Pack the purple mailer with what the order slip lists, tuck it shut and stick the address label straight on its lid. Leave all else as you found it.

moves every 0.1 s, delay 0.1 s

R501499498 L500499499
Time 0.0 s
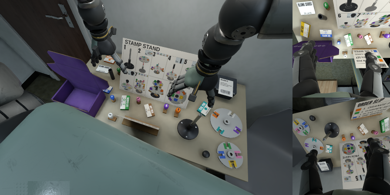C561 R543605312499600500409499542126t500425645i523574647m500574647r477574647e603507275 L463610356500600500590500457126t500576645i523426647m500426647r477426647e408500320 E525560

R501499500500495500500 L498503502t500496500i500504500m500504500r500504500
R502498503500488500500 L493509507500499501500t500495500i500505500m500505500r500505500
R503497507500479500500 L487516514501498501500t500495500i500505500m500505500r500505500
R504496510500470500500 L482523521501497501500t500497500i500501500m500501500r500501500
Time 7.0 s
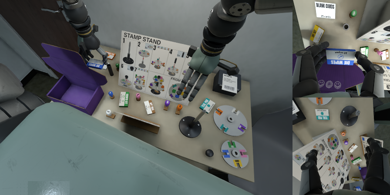C561 R548600327500600500443500418126t500425645i523574647m500574647r477574647e595497274 L442615375500600500597501475075t500546645i523461646m500453647r477454647e403506320 E525560

L501436506499480501500e511477490
L495442501499473501500e506483489
L488452494500466501500e501484486
L484462488500463501500e500482481
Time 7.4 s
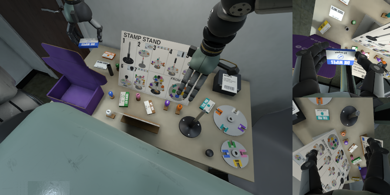C561 R547600327500600500443500418126t500425645i523574647m500574647r477574647e595497274 L441588377499600500600501509075t500546645i523461646m500453647r477454647e405496314 E525560

L481470484500461501500e500481479
L480478481500460500500e497485478
L480481479500459500500e494489478
L479486475499460501500e492491476
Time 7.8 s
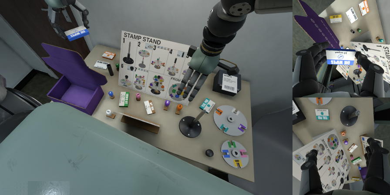C561 R547600327500600500443500418126t500425645i523574647m500574647r477574647e595497274 L433575372499600499578501562075t500546645i523461646m500453647r477454647e403489304 E525560

L479491472499460501500e490493475
L479496469500460501500e486497472
L479500467500460501500e483500471
L480501465500460500500e485501469
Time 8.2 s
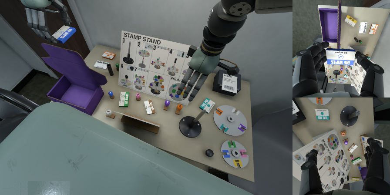C561 R547600327500600500443500418126t500425645i523574647m500574647r477574647e595497274 L423571360500600498528502596075t500546645i523461646m500453647r477454647e397486291 E525560

L480502465500461500500e484504469
L480507467500460501500e488503471
L481513471499460501500e488506475
L484527477499461500500e483517485
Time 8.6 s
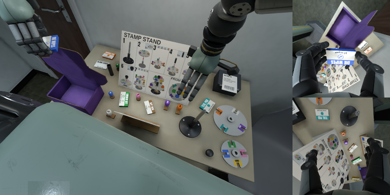C561 R548600327500600500443500418126t500425645i523574647m500574647r477574647e595498274 L414573346501600499469502595075t500546645i523461646m500453647r477454647e390488276 E525560

L488542483500462500500
L491553490500465501500
L493559495500469501500
L497560499500475500500
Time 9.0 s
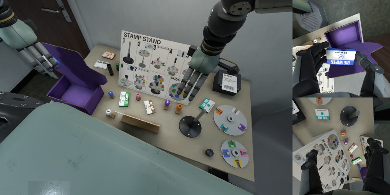C560 R548600327500600500443500418126t500425645i523574647m500574647r477574647e595497275 L408590339502600499422502563075t500546645i523461646m500453647r477454647e381498273 E525560

L499560499500480500500
L500555500501487501500
L501551500501492501500
L502539500500496500500
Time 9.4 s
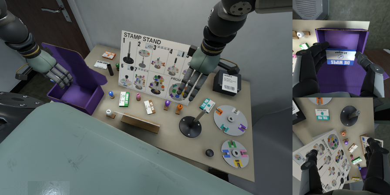C561 R548600327500600500443500418126t500425645i523574647m500574647r477574647e595497274 L407617339502600499407502536075t500546645i523461646m500453647r477454647e376511281 E525560

L501528500500497500500
L501515500
L501504499
hold
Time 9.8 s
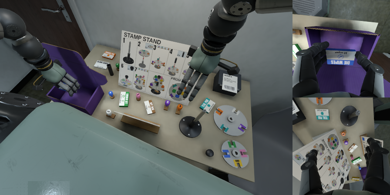C561 R548600327500600500443500418126t500425645i523574647m500574647r477574647e595497274 L407630340502600498405502531075t500546645i523461646m500453647r477454647e374518287 E525560

hold
L500507499
L500517499
L501527499501501500500
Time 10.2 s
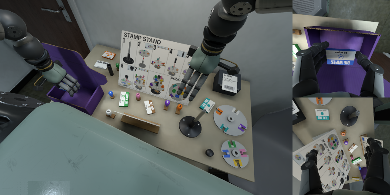C561 R548600327500600500443500418126t500425645i523574647m500574647r477574647e595497274 L407632340502600499405502531075t500546645i523461646m500453647r477454647e374519288 E525560

L501533499
L501535498
L501534498
L501530498
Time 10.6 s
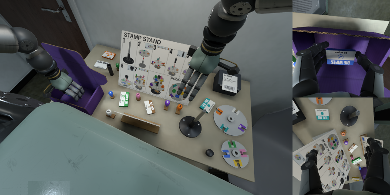C561 R548600327500600500443500418126t500425645i523574647m500574647r477574647e595497274 L407646340502600499405502532075t500546645i523461646m500453647r477454647e374526293 E525560

L501524498501501500500
L500517499
L500512499
L500506499
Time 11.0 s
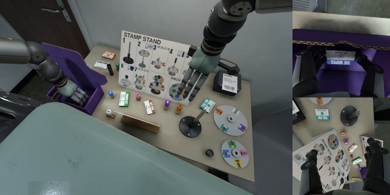C561 R548600327500600500443500418126t500425645i523574647m500574647r477574647e595497274 L407657340502600500406502533075t500546645i523461646m500453647r477454647e374534296 E525560

hold
hold
L501500498500500500500
hold
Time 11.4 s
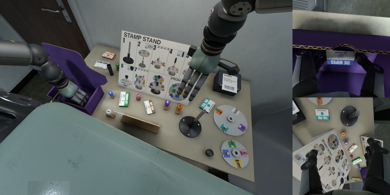C561 R548600327500600500443500418126t500425645i523574647m500574647r477574647e595497274 L407659340502600500406502533075t500546645i523461646m500453647r477454647e374535297 E525560

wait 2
L500499499t500493500m500506500r500505500
Lt500498500m500502500r500502500
L500498499t500501500m500499500r500499500
L501496499i500499500
L501488499t500501500i500498500m500499500r500499500
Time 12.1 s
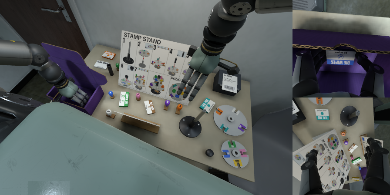C561 R548600327500600500443500418126t500425645i523574647m500574647r477574647e595497274 L407659340502600500406501533077t500547645i523461646m500453647r477453647e374535297 E525560

L500478499t500501500m500499500r500499500
L500465499t500503500i500496500m500497500r500497500
L501454498t500507500i500491500m500493500r500493500
L499447497t500510500i500486501m500490500r500490500
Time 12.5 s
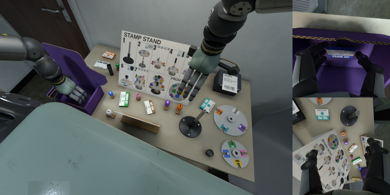C561 R548600327500600500443500418126t500425645i523574647m500574647r477574647e595497274 L407650340502600500406502533080t500548645i523459646m500451647r477452647e374529294 E525560

L497449492t500511500i500484501m500489500r500489500
L489461479t500511500i500485500m500489500r500488500
L482473467t500508500i500487499m500489499r500489499
L483484467t500507500
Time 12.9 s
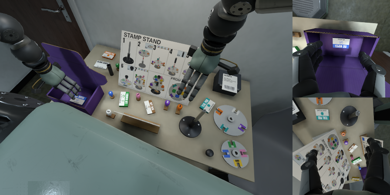C561 R548600327500600500443500418126t500425645i523574647m500574647r477574647e595497274 L405629336501600500406501533102t500559645i523442647m500439647r477439647e375513283 E525560

L488491475t500507500m500497500r500497500e502487478
L494496487i500498500m500501500r500501500
Lr500501500
L500500499t500501500
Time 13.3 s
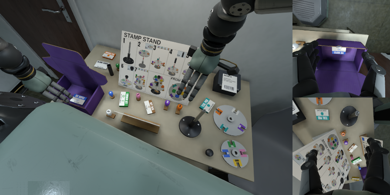C560 R548600327500600500443500418126t500425645i523574647m500574647r477574647e595498275 L400625326502600500406502533116t500567645i523434646m500432647r477433647e377505273 E525560

hold
hold
B499504498
B496511496
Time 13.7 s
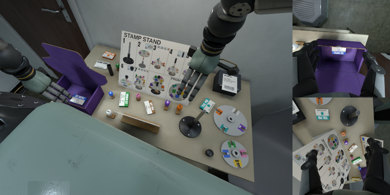C561 R548600327500600500443500418126t500425645i523574647m500574647r477574647e595498274 L399625326502600500406502533116t500568645i523433646m500434647r477434647e377505272 E525560

B493519493
B490526490
B487534487
B485540484
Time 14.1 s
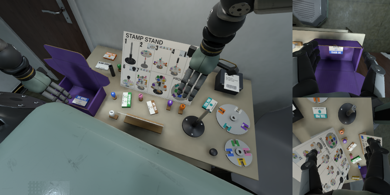C561 R547600327499600500443500418126t500425645i523574647m500574647r477574647e594498275 L399625326501600500406501533116t500568645i523433646m500434647r477434647e375505272 E525560

B484546482
B482551480
B480556479
B479559477
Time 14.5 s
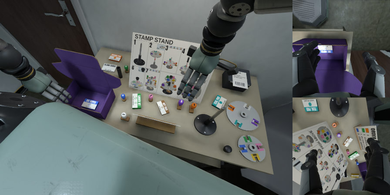C560 R547600327500600500443500418126t500425645i523574647m500574647r477574647e594498275 L399625326502600500406501533116t500568645i523433646m500434647r477434647e376505273 E525560

B479561476
B478562476
B478562476
L502499499 B478562476
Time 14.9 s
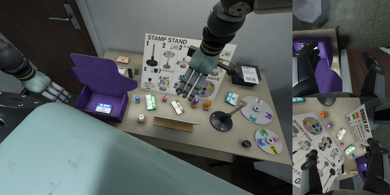C561 R548600327500600500443500418126t500425645i523574647m500574647r477574647e595498275 L399626326502600500406502533116t500568645i523433646m500434647r477434647e377505273 E525560

B479561476
B479559477
B480555479
B482550481
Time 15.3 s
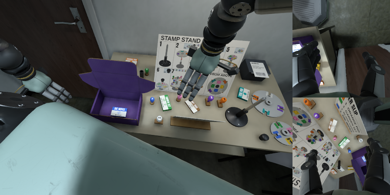C561 R548600327500600500443500418126t500425645i523574647m500574647r477574647e595498275 L400626326502600500406502533116t500568645i523433646m500434647r477434647e377505273 E525560

B484544482
B486539484
B488532487
B491525490
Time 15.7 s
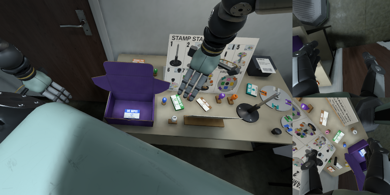C561 R548600327500600500443500418126t500425645i523574647m500574647r477574647e596498274 L400626326502600500406502533116t500568645i523433646m500434647r477434647e377505273 E525560

B494518493
B496511496
hold
hold
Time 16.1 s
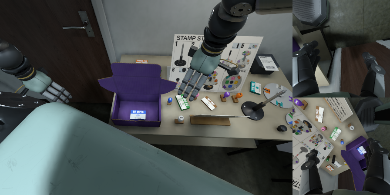C561 R548600327500600500443500418126t500425645i523574647m500574647r477574647e596498274 L400626326502600500406502533116t500568645i523433646m500434647r477434647e377505272 E525560

hold
hold
hold
R500510502500492500500t500501500i500499500m500499500r500499500 L504501506502500497500
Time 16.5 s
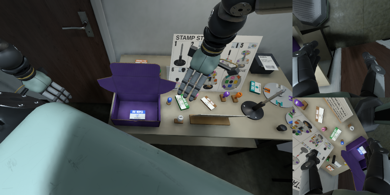C561 R548600327500600500443500418126t500425645i523574647m500574647r477574647e595498275 L399625326502600500406501533116t500568645i523433646m500434647r477434647e376505273 E525560

R503523505500483500500t500504500i500496500m500496500r500496500 L512502515505499494500
R506538509499473500500t500508500i500492500m500492500r500492500 L521504526509498491500
R507548513499465500500t500510500i500490500m500490500r500490500 L528505534511498488500
R506553514499461500500t500507500i500499500m500499500r500499500e483524522 L532506540513498486500
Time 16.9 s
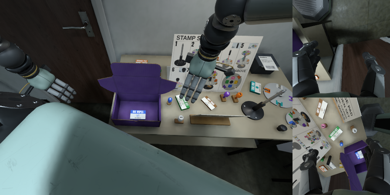C560 R549610330500600499464499407123t500429645i523569647m500569647r477569647e594502279 L405627333510599507406507532116t500568645i523433646m500434647r477434647e375509273 E525560

R506550514500462500500t500505502i500498501m500498501r500498501e486528521 L533507542513497486500
R505540510500470500500t500496499i500500499m500500499r500500499e497532517 L537504542509496490500
R504528506500479500500t500499499i500497499m500497499r500497499e503530512 L541501542504496496500
R504514502500489500500t500502498i500497499m500497499r500497499e503518506 L545498541498495501500
